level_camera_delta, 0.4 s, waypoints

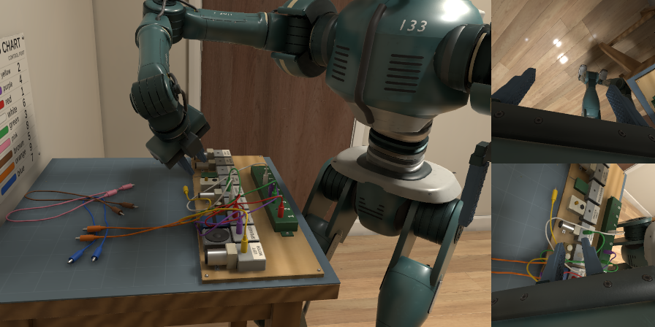R -86 318 775, 25 77 58, 61 -59 52, 26. L 308 216 373, 0 100 0, -72 0 69, 110. Base. Camera 444, 2 37 93, 100 -5 0

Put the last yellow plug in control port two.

R479533577523524567500 L500500500 B500500500
